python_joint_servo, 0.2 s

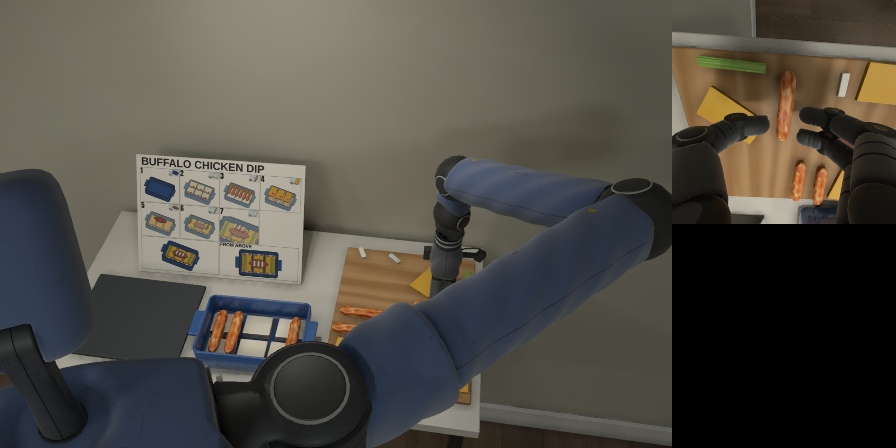R joints 94 75 -121 96 -63 -2 -44, 615 -677 67, 0 0 -100, -90 44 0, 33, tips 0 -29 158, 15 27 160, -15 27 160. Torso joints 874. Camera -334 -163 1332, 69 -19 -70, -28 -96 -2
arm.servo_j([1.648, 1.315, -2.114, 1.671, -1.101, -0.035, -0.774])
arm.gripper.move(0.033)
arm.move_thumb(0.000, -0.029, 0.158)
arm.move_index(0.015, 0.027, 0.160)
arm.move_middle(-0.015, 0.027, 0.160)
torso.move(0.874)

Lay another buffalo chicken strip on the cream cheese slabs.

arm.servo_j([1.629, 1.309, -2.116, 1.664, -1.082, -0.037, -0.770])
arm.move_thumb(0.000, -0.029, 0.159)
